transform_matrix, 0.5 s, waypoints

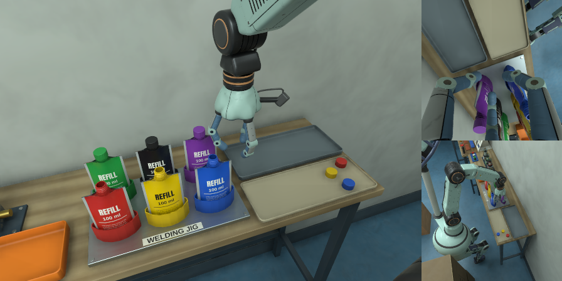R 387 -66 134, -1 0 -100, -31 95 0, 43, tips 0 -30 147, 26 15 147, -26 15 146. Camera 33 278 523, 63 -48 -61, -63 -77 -4
matrix: -0.951 -0.309 -0.006 0.387 -0.309 0.951 0.003 -0.066 0.005 0.005 -1.000 0.134; gripper: 0.043; thumb: 0.000 -0.030 0.147; index: 0.026 0.015 0.147; middle: -0.026 0.015 0.146

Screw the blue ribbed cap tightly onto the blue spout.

matrix: -0.899 -0.437 -0.007 0.379 -0.437 0.899 0.002 -0.074 0.005 0.005 -1.000 0.046; middle: -0.025 0.015 0.146
